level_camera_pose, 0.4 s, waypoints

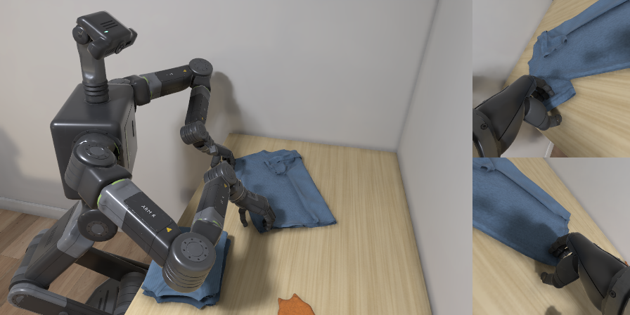R 54 776 840, 1 100 1, 99 -1 11, 46, tips 15 16 124, 21 77 125, 4 77 125, -12 78 122, -28 80 109. L -56 776 1115, -1 100 -1, -83 -1 -56, 45, tips 15 -17 125, 21 -77 125, 4 -77 125, -12 -77 122, -28 -80 109. Base. Camera 791, 0 54 84, 100 1 0
R514694460501600501599499511046t500500500i500500500m500500500r500500500l500500500 L486694529499600499417499444045t500500500i500500500m500500500r500500500l500500500 B500500500

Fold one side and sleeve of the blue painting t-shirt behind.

R514695460500600501599500511036t500506500i500496500m500496501r500495500l500496500 L486694529499600499417498444035t500494500i500504500m500504500r500506500l500504500
